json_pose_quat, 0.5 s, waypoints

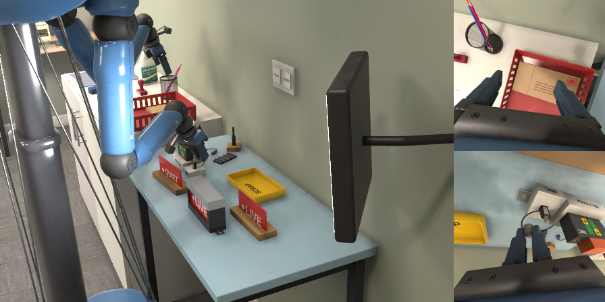R 407 -56 78, 47 16 -87, -32 95 0, 15. L 586 509 260, 39 17 -90, -9 -97 -22, 94. Base. Camera -508 -1575 824, 51 77 -38, 82 -57 -5
{"right": {"position": [0.407, -0.056, 0.078], "rotation": [0.255, -0.157, 0.953, 0.041], "gripper": 0.015}, "left": {"position": [0.586, 0.509, 0.260], "rotation": [0.102, -0.973, 0.065, -0.195], "gripper": 0.094}, "base": [0.000, 0.000, 0.000]}

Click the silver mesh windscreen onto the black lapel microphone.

{"right": {"position": [0.393, -0.026, 0.085], "gripper": 0.000}, "base": [-0.001, -0.001, 0.000]}
